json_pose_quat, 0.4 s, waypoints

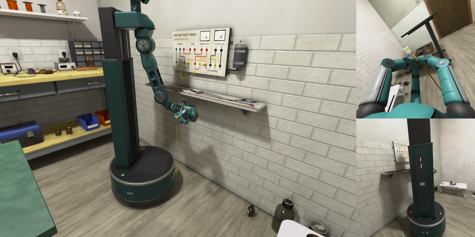R 333 -201 740, -41 -91 5, -45 16 -88, 7, tips 0 -9 149, 11 6 151, -11 7 151. Base. Camera 518 -1186 1133, -17 91 -37, 98 19 1
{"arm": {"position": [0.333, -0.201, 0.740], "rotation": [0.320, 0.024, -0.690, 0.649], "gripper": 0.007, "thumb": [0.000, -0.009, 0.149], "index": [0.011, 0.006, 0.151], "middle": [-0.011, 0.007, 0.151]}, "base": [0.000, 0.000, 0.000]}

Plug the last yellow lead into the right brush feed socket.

{"arm": {"position": [0.334, -0.201, 0.741], "rotation": [0.321, 0.023, -0.689, 0.650], "gripper": 0.000, "index": [0.005, 0.003, 0.147], "middle": [-0.005, 0.002, 0.147]}}
